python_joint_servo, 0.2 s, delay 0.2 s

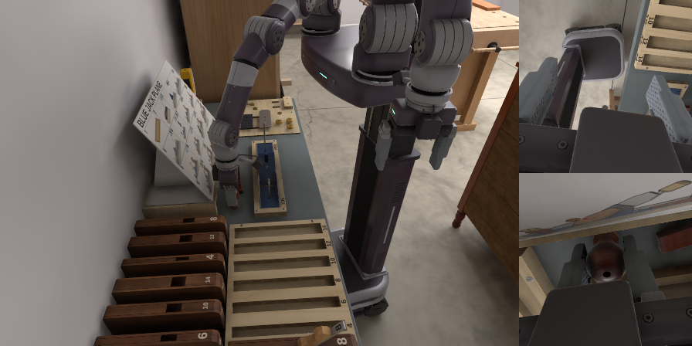R joints -40 83 16 44 0 37 52, 446 132 40, 0 0 -100, -21 -98 0, 37. L joints 75 6 23 127 1 25 -1, 132 444 322, 0 -1 -100, 96 -28 0, 94. Torso joints 932. Base. Camera 519 883 716, -16 -77 -62, -97 24 -5
right.servo_j([-0.693, 1.451, 0.278, 0.761, -0.005, 0.653, 0.905])
right.gripper.move(0.037)
left.servo_j([1.304, 0.096, 0.409, 2.214, 0.013, 0.432, -0.026])
left.gripper.move(0.094)
torso.move(0.932)
base.move(0.000, 0.000, 0.000)

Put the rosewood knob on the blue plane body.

right.servo_j([-0.733, 1.136, 0.425, 1.037, -0.006, 0.548, 0.946])
right.gripper.move(0.028)
left.servo_j([1.305, 0.096, 0.409, 2.214, 0.013, 0.432, -0.027])
